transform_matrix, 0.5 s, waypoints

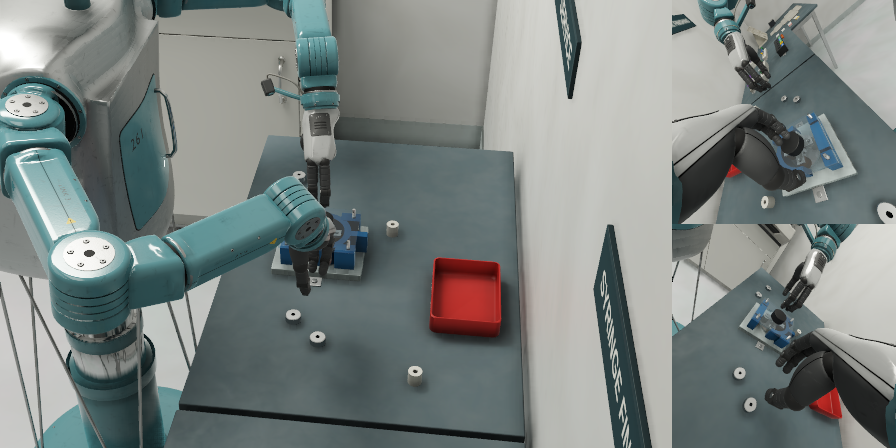R 433 -199 118, 0 -2 -100, 23 97 -2, 36, tips 15 21 124, 24 72 125, 7 72 125. L 407 40 108, -1 1 -100, -26 97 1, 52, tips 15 -13 124, 24 -81 126, 6 -80 125. Base. Camera 600 -1296 1062, -9 79 -61, 99 12 0
right matrix: -0.974 0.228 0.001 0.433 0.228 0.974 -0.016 -0.199 -0.005 -0.015 -1.000 0.118; gripper: 0.036; thumb: 0.015 0.021 0.124; index: 0.024 0.072 0.125; middle: 0.007 0.072 0.125
left matrix: -0.966 -0.257 -0.006 0.407 -0.257 0.966 0.007 0.040 0.004 0.008 -1.000 0.108; gripper: 0.052; thumb: 0.015 -0.013 0.124; index: 0.024 -0.081 0.126; middle: 0.006 -0.080 0.125
base: 0.000 0.000 0.000

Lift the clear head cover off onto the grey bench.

right matrix: -0.507 0.862 -0.007 0.421 0.862 0.507 -0.002 -0.177 0.002 -0.007 -1.000 0.118; index: 0.023 0.072 0.125
left matrix: -0.966 -0.258 0.001 0.420 -0.258 0.966 0.001 0.002 -0.001 0.001 -1.000 0.076; thumb: 0.015 -0.014 0.124; index: 0.024 -0.080 0.126
